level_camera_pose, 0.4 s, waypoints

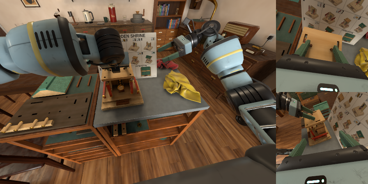R 124 206 468, -90 45 -2, -2 1 100, 110. L -106 245 409, -14 71 69, 98 0 20, 77. Base. Head -10 46. Camera 1233, 0 72 69, 100 0 0
R531551367410545498498501600110 L473561352486571569598500520077 B500500500 E500500

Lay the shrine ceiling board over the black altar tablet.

L474563352486571570598500519067
